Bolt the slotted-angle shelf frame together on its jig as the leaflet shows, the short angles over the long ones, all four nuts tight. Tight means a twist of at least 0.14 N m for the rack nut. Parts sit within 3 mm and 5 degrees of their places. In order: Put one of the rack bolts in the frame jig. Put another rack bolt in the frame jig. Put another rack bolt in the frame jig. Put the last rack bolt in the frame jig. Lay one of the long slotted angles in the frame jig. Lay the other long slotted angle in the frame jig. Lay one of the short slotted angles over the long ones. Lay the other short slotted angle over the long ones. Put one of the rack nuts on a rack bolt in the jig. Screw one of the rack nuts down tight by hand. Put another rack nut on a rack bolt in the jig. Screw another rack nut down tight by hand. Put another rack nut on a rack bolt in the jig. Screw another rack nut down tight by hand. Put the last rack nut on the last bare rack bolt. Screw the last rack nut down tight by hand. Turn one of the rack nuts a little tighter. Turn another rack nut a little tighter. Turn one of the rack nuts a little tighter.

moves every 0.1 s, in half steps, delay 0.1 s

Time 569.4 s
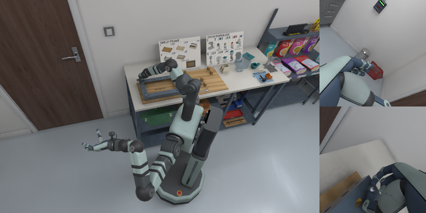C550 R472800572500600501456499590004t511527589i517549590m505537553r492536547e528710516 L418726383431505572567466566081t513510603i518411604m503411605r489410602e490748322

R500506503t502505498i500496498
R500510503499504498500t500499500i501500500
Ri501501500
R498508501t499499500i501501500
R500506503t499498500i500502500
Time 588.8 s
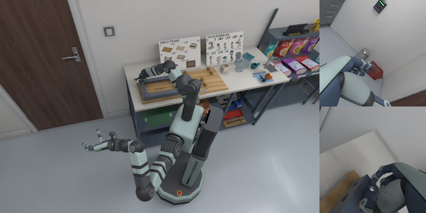C550 R472801572499600500473500596004t516526588i518549589m506537555r492534549e525711514 L418726383431505572567466566081t513510603i518411604m503411605r489410602e490748322

R502534499497518497500t509501500
R502534499497514497500t509501500
R503534500497508497500
Rt509501499
Rt509501499
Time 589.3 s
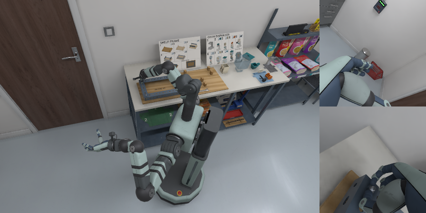C550 R472801572499600500482500598005t517526588i518549589m506537555r492534549e523712513 L418726382431505572567466566081t513510603i518411604m503411605r489410602e490748322

Rt509500500
R500510503499500498500t503500500i499495498
R501518502497502497500t499500500i500499500
R503522497i500502500
R507518496t496499501
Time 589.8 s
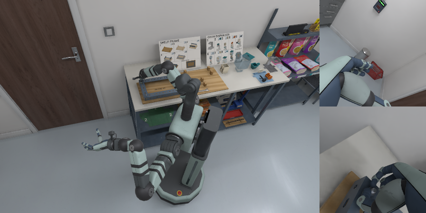C550 R472801572499600499483500598003t520526587i518546588m506537555r492534549e523712513 L417726383431505572566466567081t513510603i518411604m503411605r489410602e490748323

R509514498t497497502i501504502
Rt497496502i501504502
Rt497494502i501505502
R507512499t496493503i501506503
R507510499t495493503i500506503
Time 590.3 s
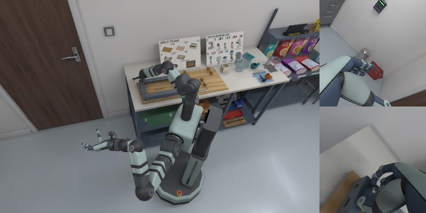C550 R471801572500600500483500599005t519526586i519549587m506537555r492534549e523712513 L417726383431505572566466567081t513510603i518411604m503411605r489410602e490748322

R507508499t495493503i500506504
R508508501t495494502i500505503
Rt495494502
R508508501499500498500t497498503i495506503m499500508r500500507
Rt499499502i496502502m499500507
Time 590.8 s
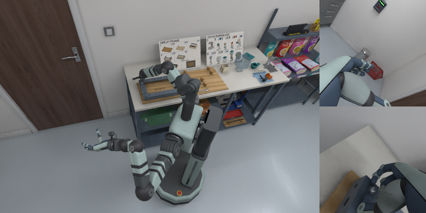C550 R472801572500600500483500599013t514519589i518554589m506537556r492533550e523712512 L417726383431505572567466566081t513510603i518411604m503411605r489410602e490748322

R506510500t500505500i497497500m500500504r500501504
R501502502500500500500t500510498i500491497m500500498r500501498
Rt501512497i501490496r500500497
Rt501511497i501493497m500500497r500500498
Ri502491498m500500497r500500498
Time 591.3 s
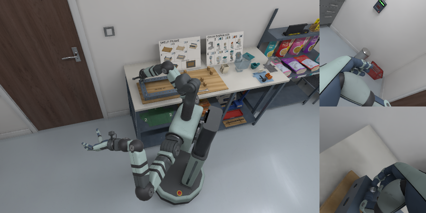C550 R472801572500600500483500599005t514525589i516549588m505536559r492534552e523712512 L417726383431505572567466567081t513510603i518411604m503411605r489410602e490748322

R503500500t502510497i502491497r500500498
Rt502510496i502489496m500500497r500500498
Rt501511495i500488495r500500498
Rt501512494i500488494m500500498r500500498
R501502502m500501498r500501498
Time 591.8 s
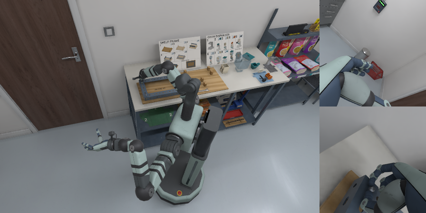C550 R472800572500600500483500599003t514526590i521547590m505536555r492534549e523712512 L417726383431505572567466566081t513510603i518411604m503411605r489410602e490748322

hold
hold
hold
Rt504510495i502490494r500501499
R510508502t502504498i501496498
R511510501499502498500t500499500i500501500r500499500
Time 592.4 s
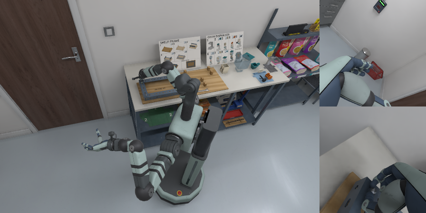C550 R471800571500600500482500598004t512526590i515548591m505537553r492536547e523712512 L417726383431505572566466567081t513510603i518411604m503411605r489410602e490748322

R511512501r500499501
Rt499498500
R510510502i499502501
Rt499497500i499504501
Rt499493500i498510501m500499502r500500502
Rt500491502i498513502m500500505r500499504
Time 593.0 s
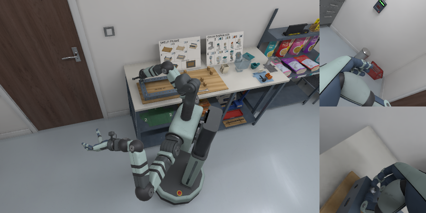C550 R472801572500600500483500599008t512523589i515550589m505537553r492535548e523712512 L417726383431505572567466566081t513510603i518411604m503411605r489410602e490748322

R507508502499500498500t501491501i497513502m500500505r500499505
Rt502494502i498511502m500500505r500499505
Rt502497501i499506502m500500506r500500504
R503508500t501500501i500501502
Rt501504500i501494500m500500501r500501500
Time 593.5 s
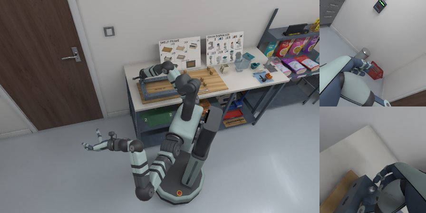C550 R472800572500600500483500599021t513516590i514563591m505537561r492534555e523712512 L417726383431505572567466566081t513510603i518411604m503411605r489410602e490748322

Ri501492498m500500498r500500498
Rt501502500i501494498
Rm500500498r500500498
Rt501502501
R503504497t501504500i501493498m500500498r500501499
R503502497
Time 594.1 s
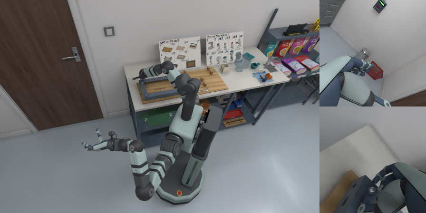C550 R472801572500600500483501599017t514519589i514560591m505537559r492534552e523712512 L417726383431505572567466567081t513510603i518411604m503411605r489410602e490748322

R503500497t500505500i501491498r500500498
R502498496t500504500i501491497m500500499
Rt500504500i501490497m500500498r500500498
Rt501505499i502489496m500500497r500501498
Rt501503500i502491497
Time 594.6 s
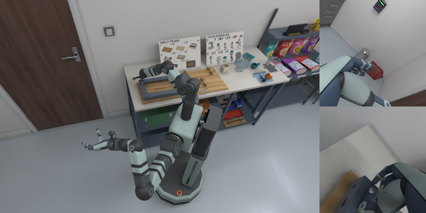C550 R472800572501600499483501599013t514523589i514559592m505537557r492535550e523712512 L417726384431505572566466567081t513510603i518411604m503411605r489410602e490748322

Rt500501500i501493498m500500498r500501498
Rt500499500i500494498m500501498
Rt500498500i500495498m500501499
Rt500498500i500496498m500500501r500500501
Rm500499503r500499502
Rm500499504r500499503
R502498496t500502500i501493498
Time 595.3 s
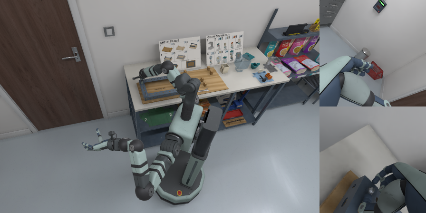C550 R472800572501600500483501599015t514521589i514559592m505537556r492535550e523712512 L417726383431505572566466567081t513510603i518411604m503411605r489410602e490748322

R502496496t501505499i502490496m500501500r499500500
R502492496t501508498i502487495m500500498r500501498
R503492495
R503492495m500500498r500501498
Rt500498501i500498499m500500506r500499505
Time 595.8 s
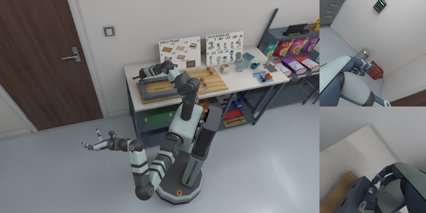C550 R472800572501600499483501599012t514523590i514559593m505537556r492536549e523711512 L417726384431505572566466567081t513510603i518411604m503411605r489410602e490748322

Rm500499506r500499505
Rt501498501i501497498m500500506
Rr500499503
Ri500501500
R501500502500496500500
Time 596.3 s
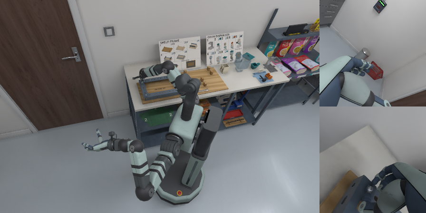C550 R472799572501600499483501599013t515521591i515556591m505537562r492534555e523711512 L417726383431505572566466567081t513510603i518411604m503411605r489410602e490748322

R501500502501478502500
R501500502500462503500
R503500503500456503500 L506496500
R503500503500458500500
R501500502500474500500
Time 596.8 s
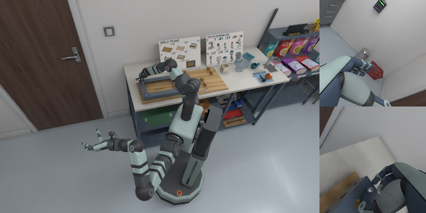C550 R472799572500600500457500590013t515521591i514557591m505537562r492534555e528709515 L417726383431505572567466566081t513510603i518411604m503411605r489410602e490748322

hold
hold
hold
R504500499t500502500i500498500
Rt500503499i500498499
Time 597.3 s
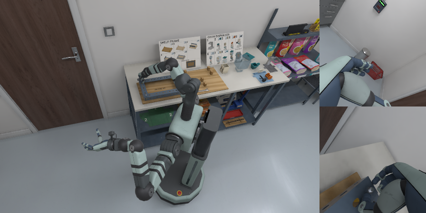C550 R472799572500600500451500587013t515521591i514557591m505537562r492534555e530708516 L417726383431505572566466567081t513510603i518411604m503411605r489410602e490748322

R503502497500498500500t500502500i500499500
R502504499t500502499i501498499
R503504500t500505498i501495498m500500498r500500498
R503504500t500508497i501492497m500500497
Rt499498500i499501501m500500501r500500501
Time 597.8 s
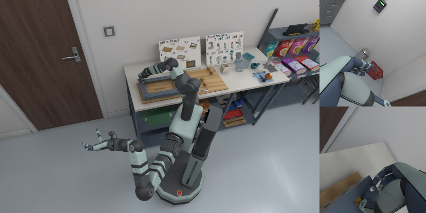C550 R472800572500600500450500587007t515526589i515553590m505537561r492534554e530709516 L417726383431505572566466567081t513510603i518411604m503411605r489410602e490748322

Rt500496501m500500502
Rt500494502i499506503m500500502
Rt500497501
Rt500499501i499504502
R501504502498502501500i499504502
R503506503
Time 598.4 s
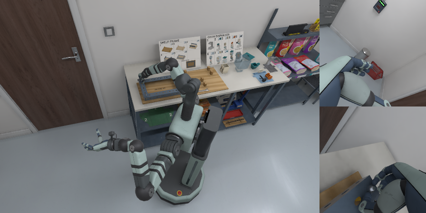C550 R472800571500600500450500587010t514523590i515555591m505537562r492534556e530709516 L417726383431505572567466567081t513510603i518411604m503411605r489410602e490748322

R503506503
hold
R503508503i499503502
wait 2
R504510502
R504514502i499504503
R504518502
R504520502t500500501
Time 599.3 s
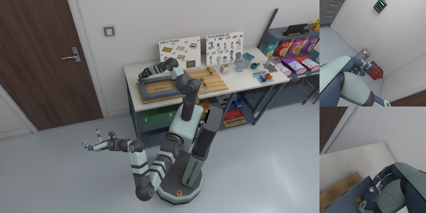C550 R472800572499600500451499587010t514523590i515555591m505537562r492534556e530709517 L417726383431505572567466566081t513510603i518411604m503411605r489410602e490748322

hold
R504520502497500497500
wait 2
R504522502t500503501i500498502
R505524503496500495500t500505500i500496501
R505528503
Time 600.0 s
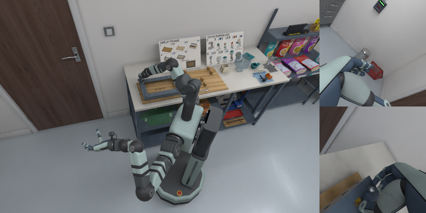C550 R472800572499600501451499587009t514524590i515554591m505537562r492534556e529709517 L417726383431505572567466566081t513510603i518411604m503411605r489410602e490748322

R506528500t500499500i500496501
R507530499497498497500
hold
R507530499t500499501i500497502
hold
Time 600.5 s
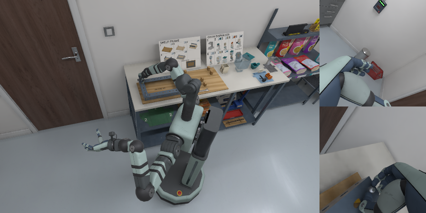C550 R472801572499600501450499587007t514523589i515549590m505537562r492534556e529710517 L418726383431505572567466566081t513510603i518411604m503411605r489410602e490748322

R506532498
Ri500497502
R507532496496504495500
R507532496496510495500
R507532496496520495500t500499502i500498503
R509532498496530495500i500498503
R507532496496536495500i499500503
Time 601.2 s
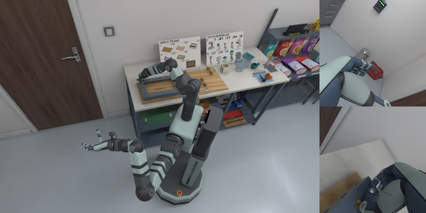C550 R472801572499600500460499592006t513523589i516546589m505537562r492534556e526711515 L418726383431505572567466566081t513510603i518411604m503411605r489410602e490748322

R507534496496538495500t502505500i500498500m500500499r500500499
R509534495496534495500t503511497i501493497m500500497r500500497
R510532497497528497500t505516494i502488493
R509532498497518497500m500500497
R508532501496510495500i502486493m500500497r500500498
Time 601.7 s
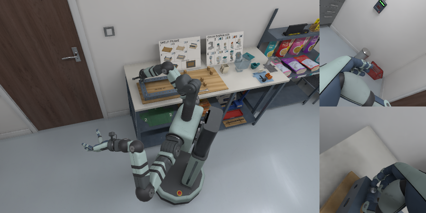C550 R472801572499600501487499599004t510526589i517548589m505537560r492534553e522713512 L417726382431505572566466566081t513510603i518411604m503411605r489410602e490748322

Rr500500498
hold
Rm500500497r500500498
Rt511508497i501491496m500500498
hold
hold
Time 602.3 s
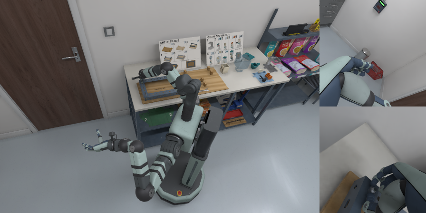C550 R472801572500600500489500599004t510526589i517548589m505537555r492534550e521713512 L418726383431505572567466566081t513510603i518411604m503411605r489410602e490748323

Rt510507497
Rt510507497
Rt510504498
hold
hold
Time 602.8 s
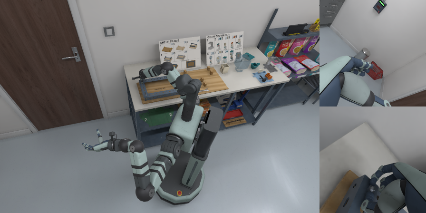C550 R472801572500600500489500599004t513526589i519548589m505537555r492534550e521713512 L418726383431505572567466566081t513510603i518411604m503411605r489410602e490748323

hold
R503532500
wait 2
R503532500497506497500
R503532500497512497500
R503532500497516497500
R503532500497518497500t511504498
R503532500497514497500t510502499i499493497
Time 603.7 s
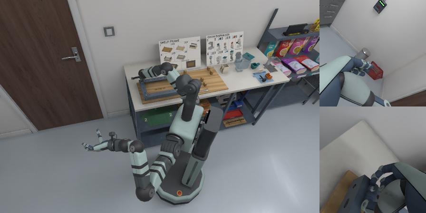C550 R472801572500600500495500600004t513526589i519548589m505537555r492534550e520714512 L418726382431505572567466566081t513510603i518411604m503411605r489410602e490748323

R503532500497508497500
Rt510502499
R500504506500500500500
hold
Rt508501499
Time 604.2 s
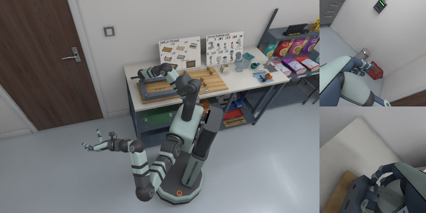C550 R472800572500600500500500600004t519525589i518547589m505537555r492534550e520714511 L417726383431505572566466567081t513510603i518411604m503411605r489410602e490748323

Rt505500500i500497499
Rt501498501
Rt498498501
Rt498499500i500499499
Rt500501500i500500499
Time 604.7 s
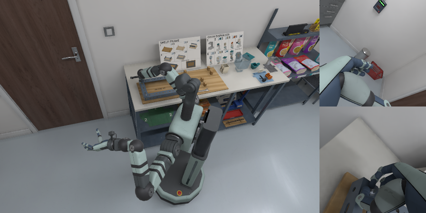C550 R472801572500600500500500600002t523527587i518545588m505537555r492534550e519714511 L417726383431505572566466567081t513510603i518411604m503411605r489410602e490748322

Rt501500500i500501500
Rt500499500i500501500
Ri500501500
Rt500497501i500502500
Rt500494502i500505500
Rt500493503i500506501
R503502500t500493502i500504501
Ri500501500
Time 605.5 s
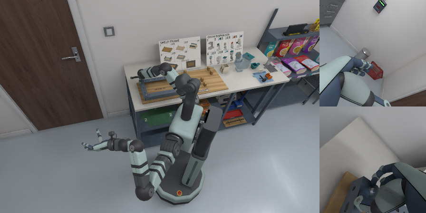C550 R472801572500600500501500600009t523522588i518551588m505537555r492534550e519714511 L417726383431505572567466566081t513510603i518411604m503411605r489410602e490748322

Ri500499500
hold
Rt500497500
R502502499t500498500
hold
Rt500499501
R503498500t500500501
R503496500
R503496500t500501500
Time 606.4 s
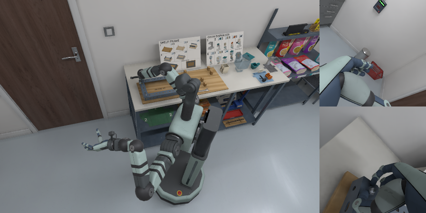C550 R472801572500600500500500600012t523519588i518550589m505537555r492534550e520714511 L417726383431505572566466567081t513510603i518411604m503411605r489410602e490748322

Rt497502501i499504501m500500502r500500502
Rt494502501i498505502m500500505r500500503
Rt493502501i497505502m500500505r500500504
Rt493500501i497503502m500500505r500500504
R501498502t496500501i498501501
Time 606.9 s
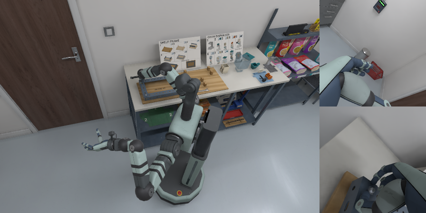C550 R472800572500600500500500600012t518521589i516555590m505537559r492534553e520714511 L417726383431505572566466567081t513510603i518411604m503411605r489410602e490748322

R501496502t498502500i499497500r500500501
R503496500500492500500t500506499i501494498m500500498r500500498
R504494499500478500500t500509497i501492496
R504496499498462501500t500500501i500503501m500500501r500500501
R504498502498450501500i499505502m500500502
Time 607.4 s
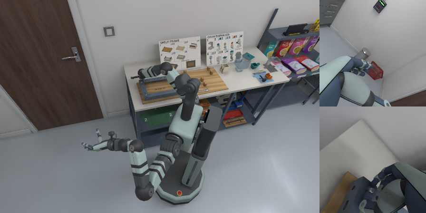C550 R472799572500600500493500600006t515525589i515550589m505537560r492534554e521712511 L417726383431505572566466567081t513510603i518411604m503411605r489410602e490748322

R503500503500452500500t500496502
R501500502500460500500t500498501
R501498502498476501500
hold
hold
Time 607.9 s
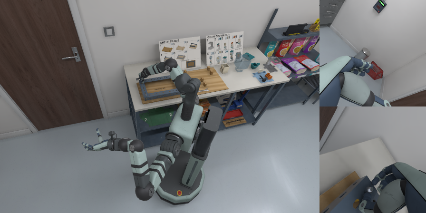C550 R472799572500600500457500590010t514523591i515555591m505536562r492534556e529709515 L417726383431505572567466567081t513510603i518411604m503411605r489410602e490748322

R502502499
R503506497500502500500
hold
R503504500
R503504500
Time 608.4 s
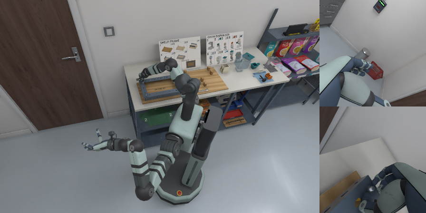C550 R472800572500600500458500591010t514523591i514555591m505536562r492534556e529709515 L417726383431505572566466567081t513510603i518411604m503411605r489410602e490748322

R503506500
R503506500500500500500
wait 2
R501508502i500501501
R501514502
R503516500
R503518500
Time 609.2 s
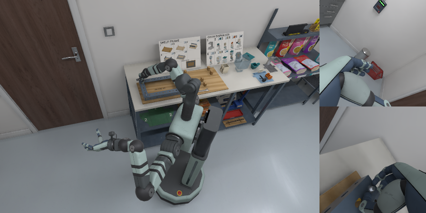C550 R472800572500600500458499591010t514523590i515555591m505536562r492534556e528709516 L417726383431505572567466566081t513510603i518411604m503411605r489410602e490748322

R503520500i499501502
Rt500500501
Ri499501503
hold
Ri499502503
R503520500t500503501i500498502
R503524500497500497500t500504501i500496502
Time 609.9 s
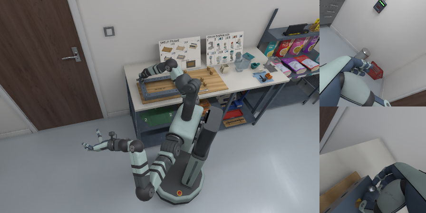C550 R472800572499600501458499591009t514523590i515554590m505536562r492534556e528710516 L417726383431505572567466566081t513510603i518411604m503411605r489410602e490748322

R504528499496500495500i500496501
Rt500499501i500496501
R504530499
R504532499497498497500
Ri500497502
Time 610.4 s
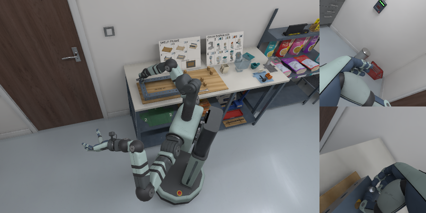C550 R472800572499600501458499591007t514524589i515551590m505536562r492534556e528710516 L418726383431505572567466566081t513510603i518411604m503411605r489410602e490748322

hold
hold
R505534496i500497501
R505534496496504495500
R505532496496510495500
R506532495496520495500
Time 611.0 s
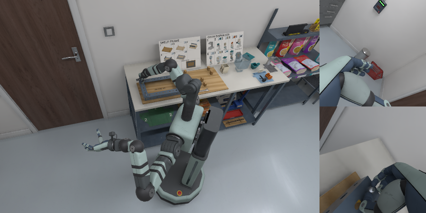C550 R472800572499600501460498592007t514524589i515550590m505536562r492534556e527710516 L418726383431505572567466566081t513510603i518411604m503411605r489410602e490748322

R507532496495530497500i500497502
R507532496496536495500
R506532498496538495500i499502503
R506532495496534495500t503505500i500497500m500500499r500500499
R507534496497526497500t504512496i501492496m500500497r500500497
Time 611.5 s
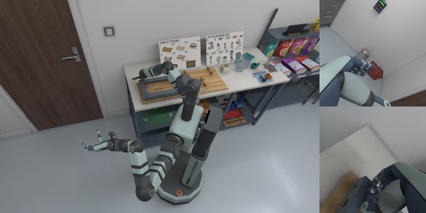C550 R472801572499600501487499599005t511524589i516548589m505536562r492534556e522713513 L417726383431505572566466566081t513510603i518411604m503411605r489410602e490748322

R507534496497518497500t505516493i502487493
Ri503486493m500500497
Rm500500497r500500498
Rr500500498
hold
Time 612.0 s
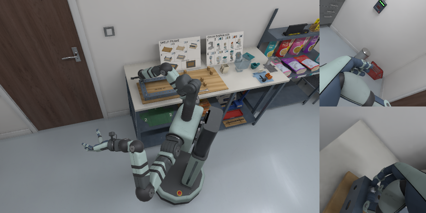C550 R472801572499600501497499600004t510527589i516549589m505537558r492534552e520714512 L418726383431505572567466566081t513510603i518411604m503411605r489410602e490748322

R508532501m500500497r500500498
R511534501
Rr500500498
R511532501m500501498r500501498
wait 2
Rr500501499
